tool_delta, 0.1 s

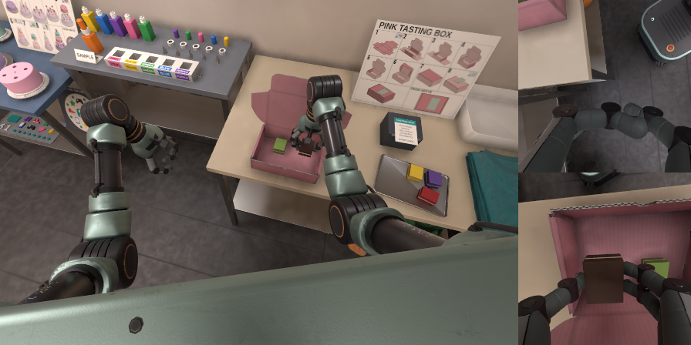R 161 642 461, 0 100 -1, -95 0 30, 37, tips 0 -28 145, 12 26 147, -12 27 146. L -256 607 387, 34 94 9, -41 23 -88, 5, tips 0 30 138, 12 22 98, -12 -6 141. Base. Camera 747, 0 87 49, 100 0 0

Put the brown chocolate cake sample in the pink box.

R483526520500500500485t500509498i500492498m500494498 L500500500500500500499t500500500i500500501m500500500 B500500500
